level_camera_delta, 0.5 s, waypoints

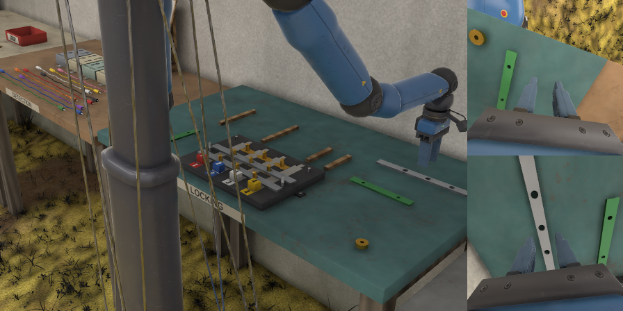R 534 703 1393, -1 100 0, -71 0 -71, 38. L -305 680 1688, 0 100 -1, -78 0 63, 31. Base. Camera 769, 0 44 90, 100 0 0

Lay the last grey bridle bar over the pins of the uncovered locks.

R510516499500500499500 L500500501 B500499500
